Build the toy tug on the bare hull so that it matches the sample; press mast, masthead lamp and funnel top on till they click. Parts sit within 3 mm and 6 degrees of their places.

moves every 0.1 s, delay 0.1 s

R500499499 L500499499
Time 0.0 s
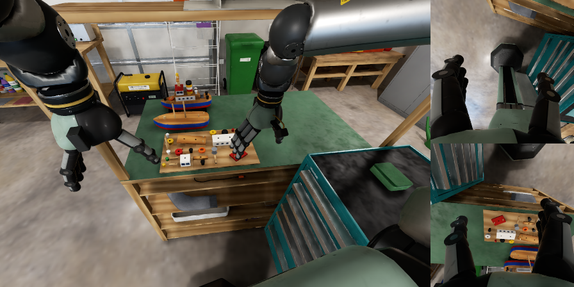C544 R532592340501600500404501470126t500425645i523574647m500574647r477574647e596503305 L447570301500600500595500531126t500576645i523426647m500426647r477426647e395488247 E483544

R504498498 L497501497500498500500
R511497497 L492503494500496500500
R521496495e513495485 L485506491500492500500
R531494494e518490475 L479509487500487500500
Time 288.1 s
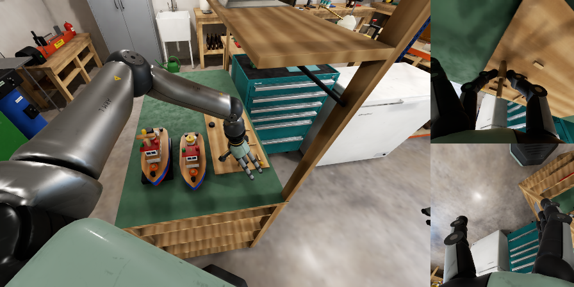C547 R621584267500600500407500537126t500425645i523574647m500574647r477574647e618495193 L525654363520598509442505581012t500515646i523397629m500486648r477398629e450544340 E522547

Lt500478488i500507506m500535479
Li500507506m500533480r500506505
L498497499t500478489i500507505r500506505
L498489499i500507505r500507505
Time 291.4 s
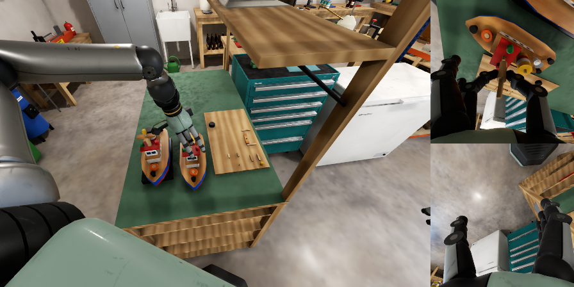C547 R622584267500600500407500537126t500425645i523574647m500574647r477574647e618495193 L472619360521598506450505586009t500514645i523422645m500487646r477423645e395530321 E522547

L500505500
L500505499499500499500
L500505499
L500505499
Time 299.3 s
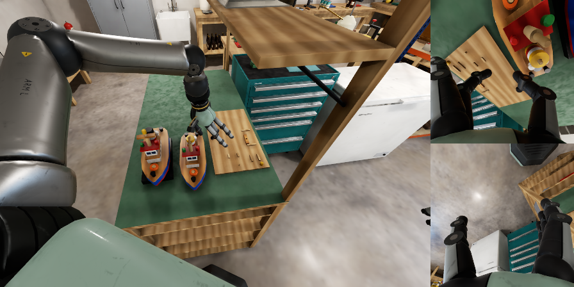C547 R621584267500600500407500537126t500425645i523574647m500574647r477574647e618495193 L490624373507599507409504541038t500529645i523402633m500473647r477398629e425531335 E522547

L517520510498484502500i500496496e533511509
L517521510498483502500e534513508
L516522510498483501500e533516507
L516523510497483501500
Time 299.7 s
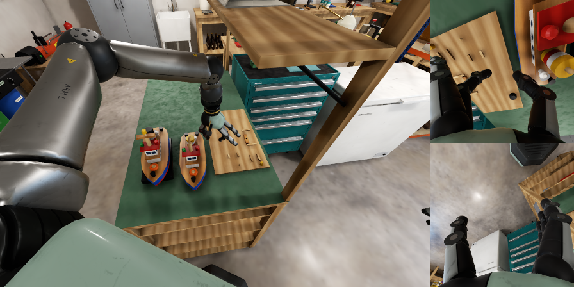C547 R621584267500600500407500537126t500425645i523574647m500574647r477574647e618495192 L497632377503600505402502519038t500529645i523402633m500473647r477398629e436535338 E522547

L515522510497484501500i500496496
L513519508498487501500
L510515506499490500500
L505510503500494500500
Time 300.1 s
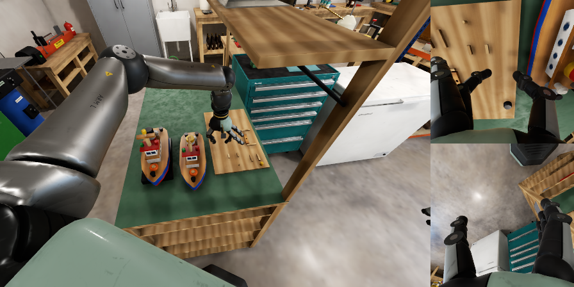C548 R621584267500600500407500537126t500425645i523574647m500574647r477574647e618495192 L503642382500600500400500495038t500529645i523402634m500473647r477398629e449543340 E522547

L501506501500497500500i500496496
hold
hold
hold
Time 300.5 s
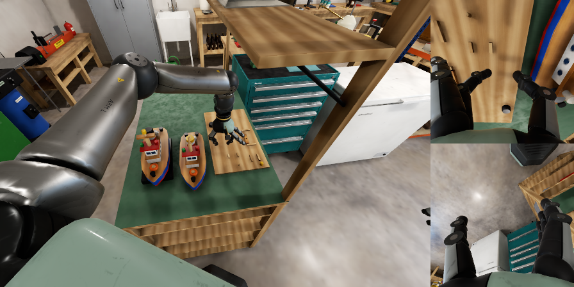C547 R621584267500600500407500537126t500425645i523574647m500574647r477574647e618495192 L505645383500600500401500489038t500529645i523403634m500473647r477398629e452545340 E522547

Li500496497 B501503497
B505513485
B511526470
Li500496496 B514534460
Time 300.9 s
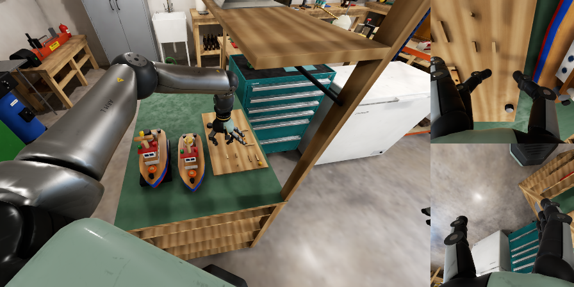C547 R621584267500600500407500537126t500425645i523574647m500574647r477574647e618495194 L505645383500600500401500489038t500529645i523401632m500473647r477398629e450545340 E522547

B514533461
Li500496497 B509523474
Li500498498
Li500496497
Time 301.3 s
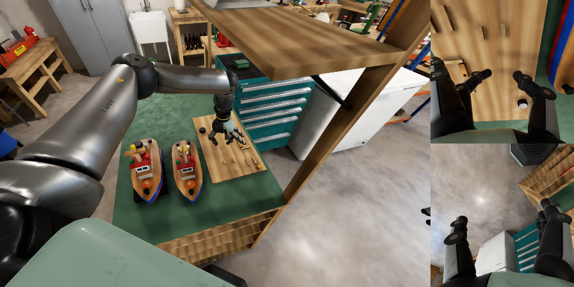C548 R622583266501600499407501537126t500425645i523574647m500574647r477574647e621495190 L506646382500600499401500489038t500529645i523399631m500473647r477398629e454545337 E522547

hold
Li500499499
hold
Li500499499
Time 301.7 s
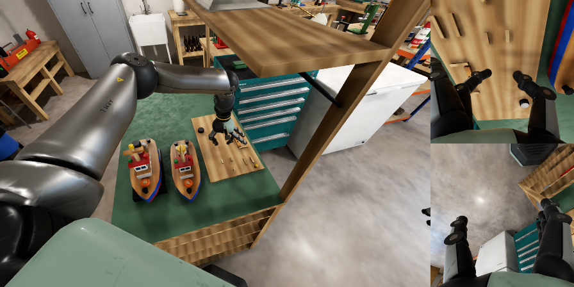C547 R621584267500600500407500537126t500425645i523574647m500574647r477574647e617495193 L505645383500600500401500489038t500529645i523399630m500473647r477398629e451545341 E522547

hold
hold
hold
hold
